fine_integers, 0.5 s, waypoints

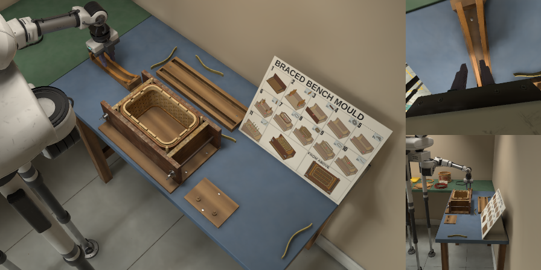R 550 413 74, 0 0 -100, 98 20 0, 28. Base. Camera 219 -701 1264, 30 45 -84, 82 -57 -1
54967,41254,7400,19811,24338,-18,2815,0,0,0

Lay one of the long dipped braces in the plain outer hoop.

54947,41207,2083,19702,24430,20,2814,4,0,3
